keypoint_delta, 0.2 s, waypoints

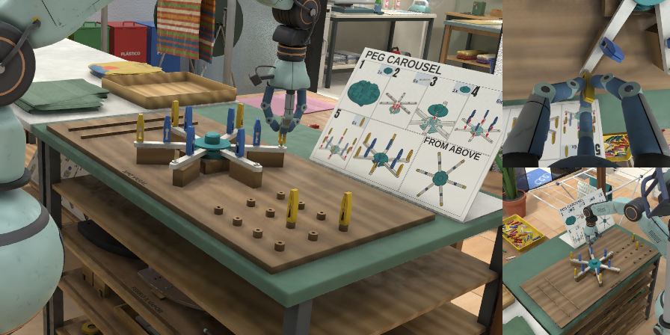R 98 354 1323, 0 100 6, -11 -6 99, 10, tips 0 -9 145, 13 7 146, -13 7 146. Base. Camera 1302, 3 32 95, 100 -8 0

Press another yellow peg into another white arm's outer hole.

R500506498499499512501500493t500509495i479492487m520495489 B500500500
